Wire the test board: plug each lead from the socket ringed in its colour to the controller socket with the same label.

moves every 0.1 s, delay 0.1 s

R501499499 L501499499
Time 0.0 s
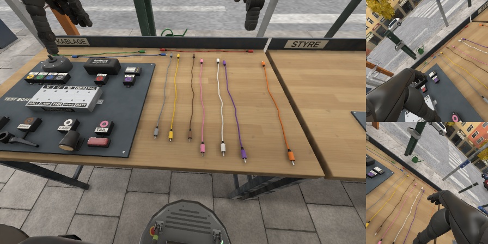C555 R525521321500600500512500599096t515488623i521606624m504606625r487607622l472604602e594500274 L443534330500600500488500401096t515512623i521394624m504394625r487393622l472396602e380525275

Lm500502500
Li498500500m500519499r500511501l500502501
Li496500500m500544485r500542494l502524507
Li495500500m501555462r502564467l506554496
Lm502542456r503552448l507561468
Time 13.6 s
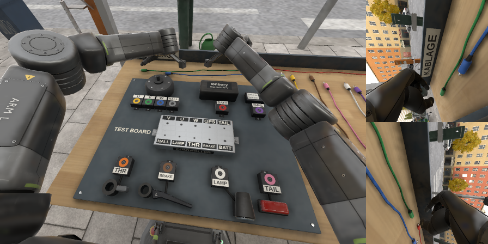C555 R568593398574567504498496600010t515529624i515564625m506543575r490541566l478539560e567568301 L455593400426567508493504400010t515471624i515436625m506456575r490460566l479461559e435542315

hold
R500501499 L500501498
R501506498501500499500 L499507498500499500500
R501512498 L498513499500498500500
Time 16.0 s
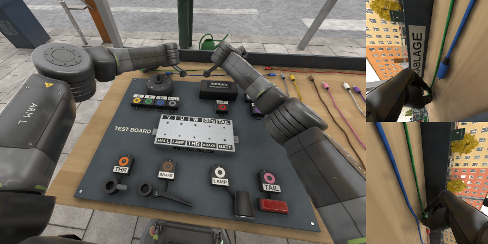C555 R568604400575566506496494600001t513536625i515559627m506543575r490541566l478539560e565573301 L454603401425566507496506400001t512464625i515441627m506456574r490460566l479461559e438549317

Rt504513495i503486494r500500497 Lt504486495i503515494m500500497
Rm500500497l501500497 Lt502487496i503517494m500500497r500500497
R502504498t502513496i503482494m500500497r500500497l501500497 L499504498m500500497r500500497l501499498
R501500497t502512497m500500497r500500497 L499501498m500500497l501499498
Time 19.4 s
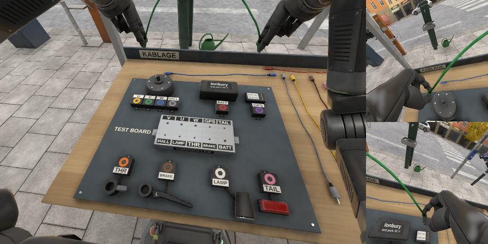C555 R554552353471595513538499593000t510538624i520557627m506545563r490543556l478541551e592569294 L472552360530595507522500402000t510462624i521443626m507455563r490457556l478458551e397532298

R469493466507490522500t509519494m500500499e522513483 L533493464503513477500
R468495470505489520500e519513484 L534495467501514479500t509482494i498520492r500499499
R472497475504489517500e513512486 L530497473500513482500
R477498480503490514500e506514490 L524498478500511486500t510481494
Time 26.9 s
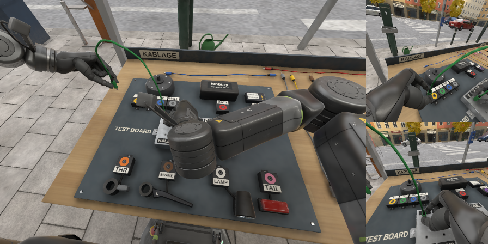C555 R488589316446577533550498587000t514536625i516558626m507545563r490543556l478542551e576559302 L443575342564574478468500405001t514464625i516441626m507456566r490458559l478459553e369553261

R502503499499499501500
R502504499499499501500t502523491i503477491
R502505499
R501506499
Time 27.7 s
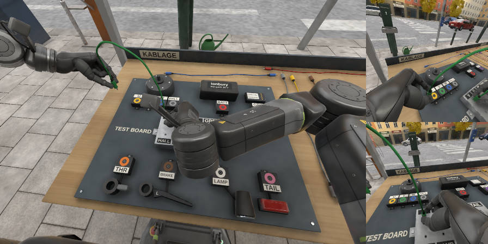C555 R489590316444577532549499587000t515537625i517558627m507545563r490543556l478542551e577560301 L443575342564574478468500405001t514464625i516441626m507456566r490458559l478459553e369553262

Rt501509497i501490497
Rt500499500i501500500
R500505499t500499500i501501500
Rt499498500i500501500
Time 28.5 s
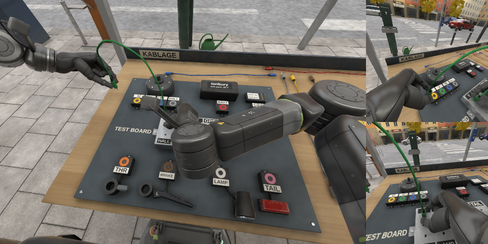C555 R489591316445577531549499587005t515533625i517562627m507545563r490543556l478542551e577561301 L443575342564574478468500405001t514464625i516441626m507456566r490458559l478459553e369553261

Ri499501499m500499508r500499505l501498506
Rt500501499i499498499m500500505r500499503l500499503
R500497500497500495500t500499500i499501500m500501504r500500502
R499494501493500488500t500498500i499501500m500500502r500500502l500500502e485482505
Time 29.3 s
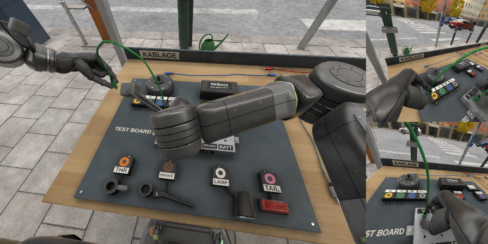C555 R488590316463590521549500587011t515529625i515565626m507544572r490541564l478540558e569549303 L443575342564574478468500405001t514464625i516441626m507456566r490458559l478459553e369553261

R499494501492500487500r500499501e481465497
Rm500499501r500499501l501499501
hold
R501499499500500500500
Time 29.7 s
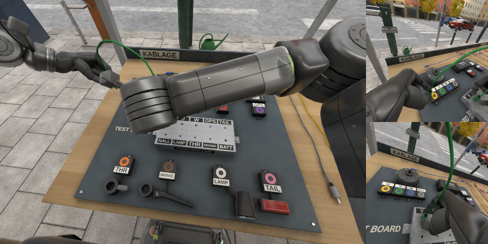C555 R488588317480597511548500588011t515529625i515565626m506544574r490540566l478539559e563535302 L443574342564574478468500405001t514464625i516441626m507456566r490458559l478459553e369553261

R501499499
hold
Re498495499
Rt501505500i501495500
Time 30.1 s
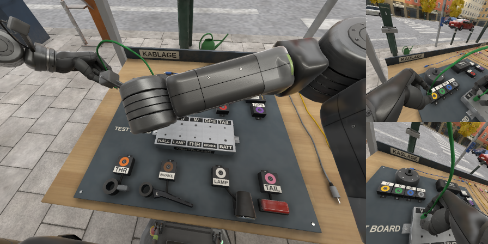C555 R488588316480597510548500588010t515529625i515565626m506543574r490540566l479539560e563535302 L443574342564574478468500405001t514464625i516441626m507456566r490458559l478459553e369553261

R501498499t500506500i501494500
Rt500506500i501493500
Rt500505500i501493500 Lt500490497
R501500499t500502499i500495499
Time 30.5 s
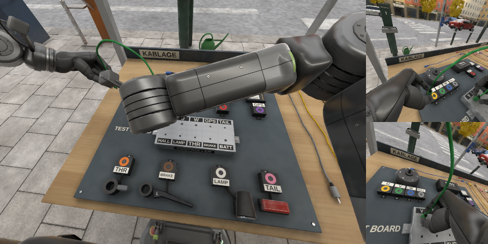C555 R488588316480597511548500588003t515533625i516560626m506543574r490540566l479539560e563534302 L443574342564574478468500405001t514464625i516441626m507456566r490458559l478459553e369553261

Rt502517494i503483493m500500498r500500498l500501498
R501501499500500499500t504530486i506471485m500500497r500500497l501500497
Rt505538480i507465479m500500497
R500501499499500499500m500500497r500500497l501500497
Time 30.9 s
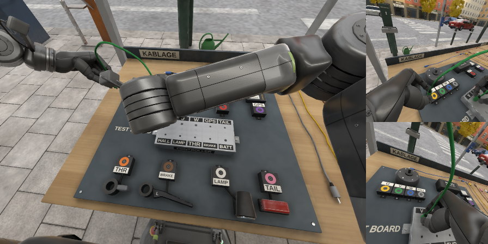C555 R488588317480597511548500588000t515535624i516557625m506543572r490540564l479539558e562534302 L443574342564574478468500405000t512464625i516441626m507456566r490458559l478459553e369553261

R500502499499500499500t505537480i508465479m500500497r500500497
R501504498m500500497l500500497e497500500
R501507498t505536481m500500497r500500497l500500498e498500500
R501510497
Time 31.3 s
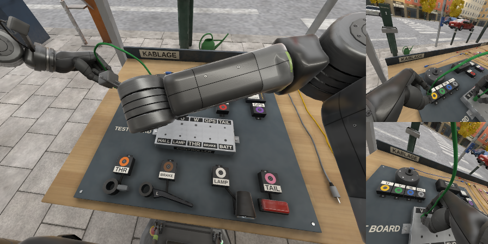C555 R488588317482598510548500588000t515536624i516557625m506544569r490540561l479539555e562534302 L443574342564574478468500405000t512464625i516441626m507456566r490458559l478459553e369553261

R501512497m500500497r500501497l500501498
R501513497
Rm500500497l500501498
R501510497r499501499l500501499
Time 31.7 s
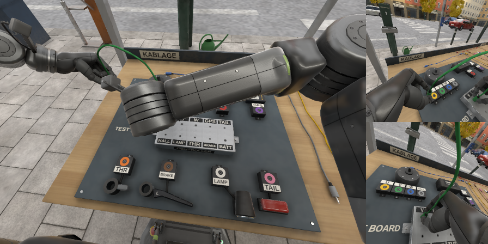C555 R488590317481598511549500587000t516537624i516557625m506544566r491541558l479540553e562534302 L443575342564574478468500405000t512464625i516441626m507456566r490458559l478459553e369553262

hold
Rm500501498r499501499l500501499 Lt502491498
hold
R501506498
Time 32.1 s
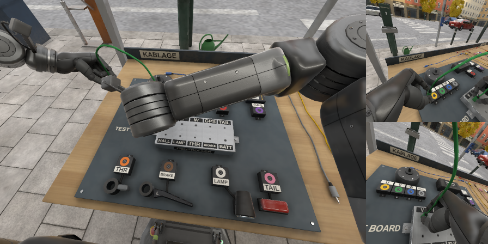C555 R488590317481598511549499587000t516537624i516557625m506544563r490542557l478541551e562534303 L443575342564574478468500405000t513464625i516441626m507456566r490458559l478459553e369553262

R501502499500500500500r500502499
R501500499
R501500499
R501499499
hold
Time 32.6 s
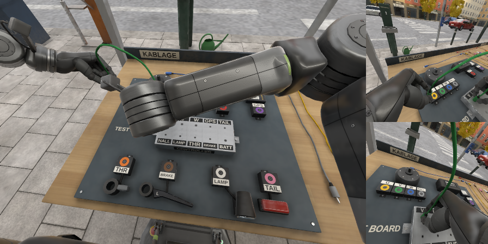C555 R488590317481598511549499587000t515536624i516557625m506545563r490543556l478541551e562534302 L443575342564574478468500405000t513464625i516441626m507456566r490458559l478459553e369553261

R501499499
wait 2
Rt503525489i505475488
Rt501506498i501494498
Rt500499500i500501500
Rt500499500i500501500
Rt500499500i500501500
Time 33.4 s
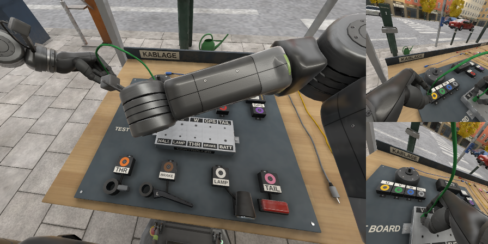C555 R488590317481598511549499587003t515534624i516559626m506545562r490543556l478541551e562534302 L443575342564574478468500405000t513464625i516441626m507456566r490458559l478459553e369553261

Rt500498500i500502500 Lt503490497
Rt500496499i499504499
hold
Rt500498500i499502500m500499503r500498502l500499501
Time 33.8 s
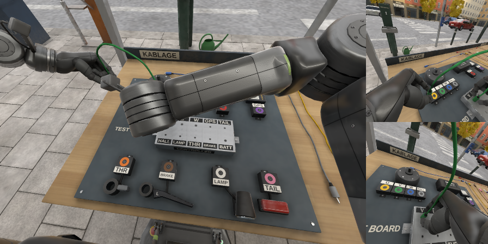C555 R488590317481598511549499587007t515532624i515562625m506545562r490543556l478541551e562534302 L443575342564574478468500405000t514464625i516441626m507456566r490458559l478459553e369553261

Rm500499504r500499504l500499503
Rm500499508r500498507l501497504
Ri500499500m500501505l501499506
R502497498t500499501i500501500m500500504r500500504l500500504 L505498499500499500500
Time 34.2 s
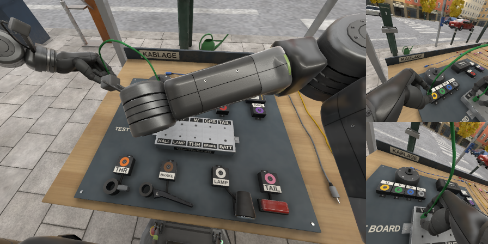C555 R488590317481598511549499587008t515530624i515564626m506543568r490541561l478539554e562534302 L443575342564574478468500405000t514464625i516441626m507456566r490458559l478459553e369553261

R506490496m500500502r500500502l500500503e502485496 L517498499500496501500
R511483494t500499500m500500502r500500502e508475493 L529498498500493502500
R516475492m500500502l501500502e514473491 L538499498501491502500
R521471492501499502500m500500502 L540502498501490502500
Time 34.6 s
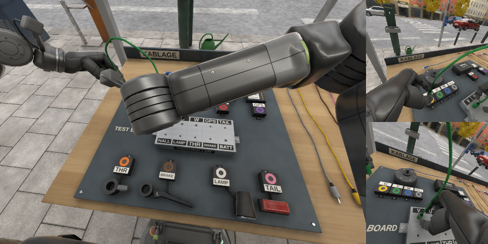C555 R491585315481598511549499587010t515529624i515565626m507544571r490541564l478539558e564528300 L451574342564575482474499403000t514464625i516441626m507456566r490458559l478459553e370553263

R527472498503497505500m500500502r500499501e536475484 L538507498501490502500t501491497
R532477507505496509500t500504500i500495500m500500502r500499501e551484482 L530513498500492501500
R536484520507494514500e566503480 L520518499500495501500
R537492529508491518500t500504500 L511520499500497500500
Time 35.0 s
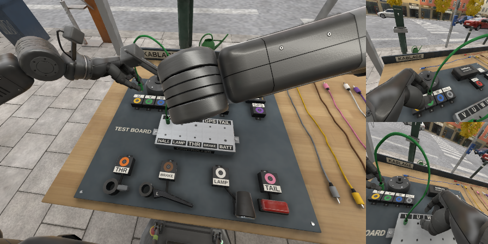C555 R501575317472595515545499589007t515531624i515563626m507543574r490540566l479539559e578520295 L464579342564577491486500401000t514464625i516441626m507456566r490458559l478459553e372554270

R537498537508490521500t500504499i501493498 L505521499
R535501537508490521500t500499500i500499499 L502516499500499500500
R530502532507492518500t500502499i501496499 L500509499
R522501523505494514500t501512496i502489496m500500498r500500498l500500498
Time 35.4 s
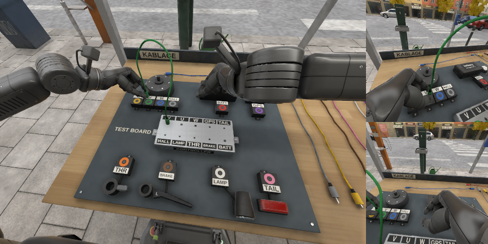C555 R514574332444581519532500595002t515534624i516557625m507543574r490540566l479539559e608534284 L466587342564577492488500401000t514464625i516441626m507456566r490458559l478459553e372556271

R512500512503497508500t502523491i504478490m500500497r500500497
Rt503526488i505476487m500500497r500500497l501500497
Rt502517493i503484492m500500497r500500497
Rt500492503i498510503m499500500r500500499l501500500
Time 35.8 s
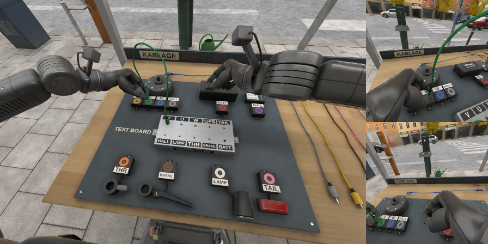C555 R518574337436574519528500596000t515542621i517550622m507544571r490540563l479539557e617542277 L466587342564577492488500401000t514464625i516441626m507456566r490458559l478459553e372556271

Rt500491503m500500502r500500502l500500502
Ri499510503m500499503r500501503
Rt500496501m500500502r500500502
Rm500500502r500500502l500500502 L501499499
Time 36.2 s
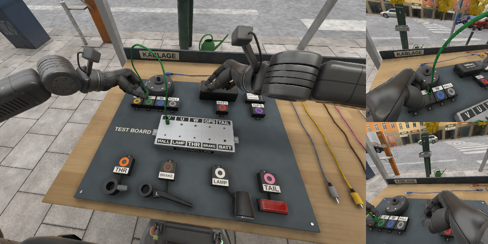C555 R518574337436574519528500596003t515534624i516560625m506543573r490540565l479539558e617542277 L466587343564577492488500401000t514464625i516441626m507456566r490458559l478459553e372556271

Ri499501500 L501503500
L500506500
Rt500501500 L500506499
L500505499
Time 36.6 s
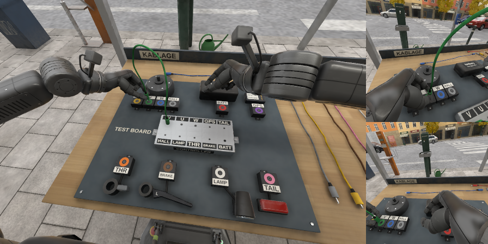C555 R518574337436574519528500596004t515533624i515561626m506543574r490540566l479539560e617542277 L466589343564577492488500401000t514464625i516441626m507456566r490458559l478459553e372557271

L501506499
L501506499
hold
Lt500490497i502510497
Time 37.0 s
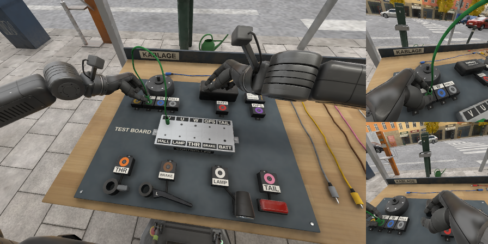C555 R518574337436574519528500596003t515534624i515561626m506543574r490540566l479539560e617542278 L466591343564577492488500401000t514464625i516441626m507456566r490458559l478459553e372557271

Lt500489497i502511497r500499499
Lt500488496i502512496m500500499l501500499
Lt501486495i502514495m500499498r500499498
L500501499499501501500t502480493i503520493l500499499
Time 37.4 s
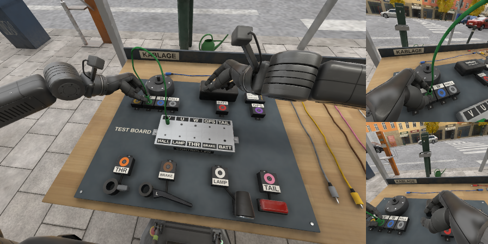C555 R518574337436574519528500596003t515534624i515561626m506543574r490540566l479539560e617542278 L466591343564577492488500401000t513464625i516441626m507456566r490458558l478459553e372557271

L500502499t503477491i504523491l500499499
L500503499499501501500m500500499r500500499
L500504498m500500499
L500504498
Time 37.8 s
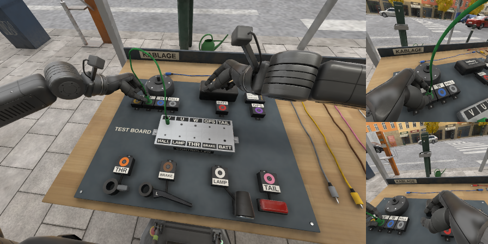C555 R518574337436574519528500596003t515534624i515561626m506543574r490540566l479539560e617542278 L466592343563577491487499401000t513463624i516442626m507455564r490457557l478458551e372558271

L501505498
L501505498
hold
hold
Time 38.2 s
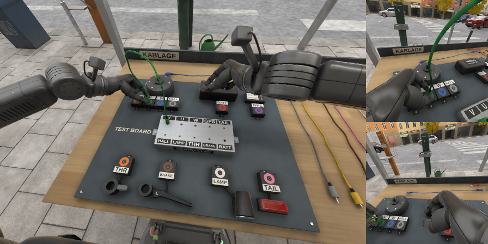C555 R518575337436574519528500596003t515534624i515561626m506543574r490540566l479539560e617542278 L466593343563577491487499401000t514463624i516442626m507455563r490457556l478458551e372558271

hold
hold
Lt502480493i504521492m500500499
Lt500491497i501510497
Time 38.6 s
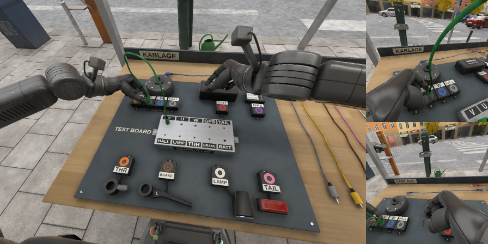C555 R518575337436574519528500596003t515534624i515561626m506543574r490540566l479539560e617542278 L466593343563577491487499401000t514463624i516442627m507455563r490457556l478458551e372558271

Lt500501500i499500500m500500501
L501501499i496499500m500500501
Lt501502500i499498500
Lt501502500i499498499
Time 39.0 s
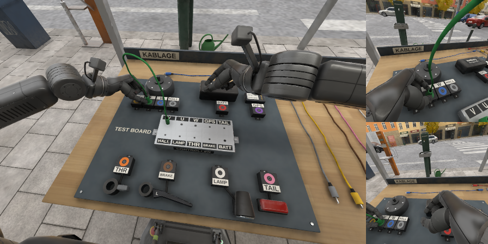C555 R518575337436574519528500596003t515534624i515561626m506543574r490540566l479539560e617542278 L465594343563577490487498401002t513465625i517440627m507455564r490457556l478458551e372558271

Lt500504500i498496499
Lt501505500i498495499m500500503r500501502l500501501
Lt501503500i499498499m500501506r500502507l501502505
Lm500501504r500502506l500501504
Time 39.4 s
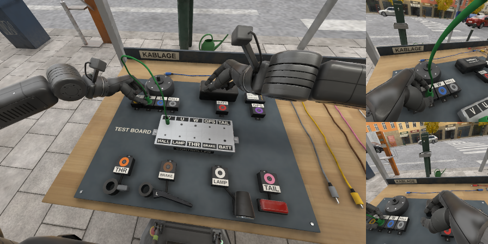C555 R518574337436574519528500596003t515534624i515561626m506543574r490540566l479539560e617542277 L466594343563577490487498401009t514469625i515436626m507455565r490458558l478459552e372558271

L501499499500500501500t501501500m500502505l500501503
L502497499501500507500t501502500i500499500m499501504r500500502l500500502
L504494498503500514500i500499500m499501504r500500502
L505492499504500519500t500501500r500500502l500500502
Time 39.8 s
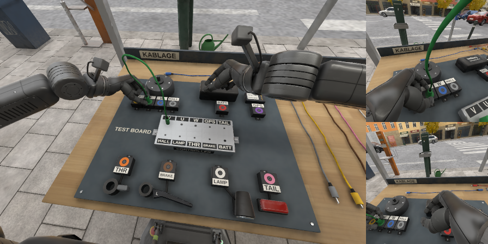C555 R518574337436574519528500596003t515534624i515561626m506543574r490540566l479539560e617542277 L466594343558581491487498401009t515471624i515435625m506457571r490460563l478460556e373558272

L506492499504499521500m500499502r500500502l500500502e514491525
Re500497500 L506493499504499522500
L505493499504499522500
L504494499502500515500m500500501
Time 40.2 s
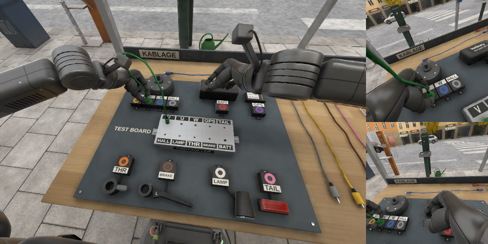C555 R518574336436574519528500596003t515534624i515561626m506543574r490540566l479539560e617541277 L467591342532595496488500401010t515471624i515435625m506457574r490460566l478460559e378554280

L502497499501500507500l501501501
hold
hold
hold
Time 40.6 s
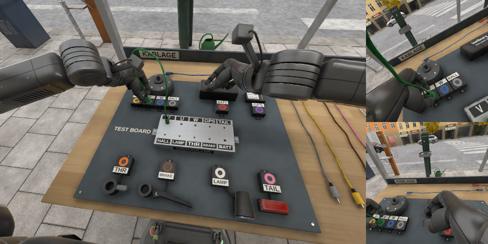C555 R518574336436574519528500596003t515534624i515561626m506543574r490540566l479539560e617541277 L467590342522598498488500401010t515471624i515435625m506457574r490460566l479461559e381553286

hold
hold
hold
L500500498
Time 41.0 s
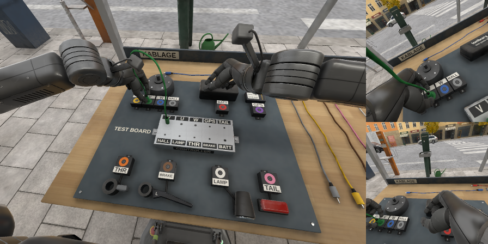C555 R518574336436574519528500596003t515534624i515561626m506543574r490540566l479539560e617541277 L467590342522597497488500401010t515471624i515435625m506457574r490460566l479461560e381553286

hold
hold
hold
hold
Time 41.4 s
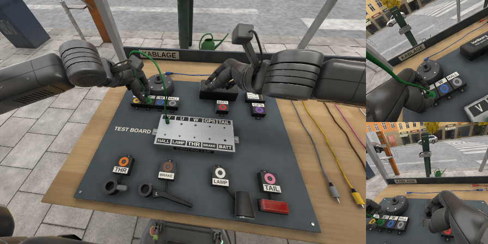C555 R518574336436574519528500596003t515534624i515561626m506543574r490540566l479539560e617541277 L467591342522597497488500401010t515471624i515435625m506457574r490460566l479461560e381553285

L500499500
L500500500t500497500i500503500
L500499499t500495500i500505500
Lt500495500i500505500
Lt500495500i500505500
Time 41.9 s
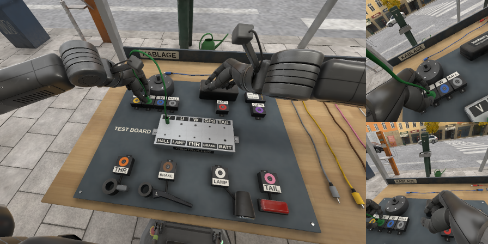C555 R518574336436574519528500596003t515534624i515561626m506543574r490540566l479539560e617541277 L467591342522597497488500401006t515468625i515438626m506457574r490460566l479461560e381553285

L500499499t500495500i501505500
L500500499t500499500
L500500499500500501500t501486495i502514495m500500499r500500499l500500499
L501500499500500503500t503472488i505527487m500500497r500500497l500500497
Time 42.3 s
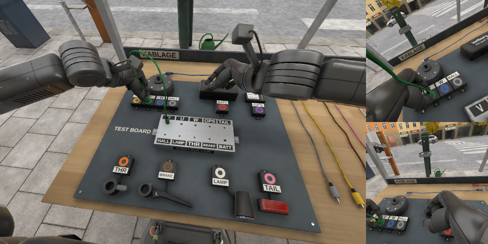C555 R518574336436574519528500596003t515534624i515561626m506543574r490540566l479539560e617541277 L466591342522597498488500401002t515466625i516441626m506457574r490460566l479461559e381553285

L502501499500500504500t505463480i508536479
L501501498m500500497r500500497l501500497
L500503498t505463480i508536479m500500497r500500497l501499497
L500505497t505464481m500500497
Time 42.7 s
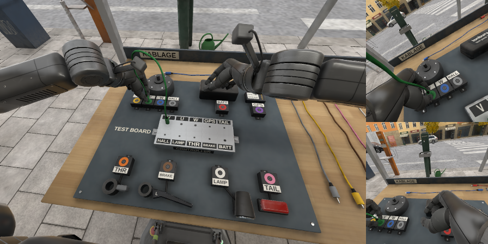C555 R518574336436574519528500596003t515534624i515561626m506543574r490540566l479539560e616541277 L466591342519598498488500401000t515463624i516442625m506457571r490460562l479461556e382552287

L500507497m500500497r500500497l500500498
L499509497m500500497r500500497l500500498
R500499500 L499509497
L500509497m500500497r499499498l500499498
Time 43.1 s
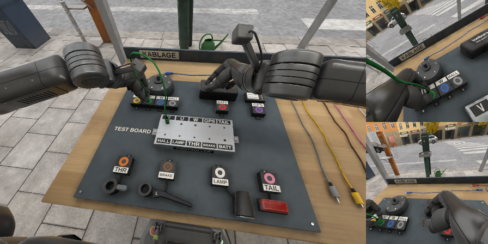C555 R518574337436574519528500596003t515534624i515561626m506543574r490540566l479539560e616541277 L466592343519598499488501401000t515463624i516442625m506456567r491460559l479460553e382553287

hold
Lm500500497r500499499l500499499
L500509497
Lm500499498r500499499l500499499
L500507498
L500503499500500500500
L500500499r499499499
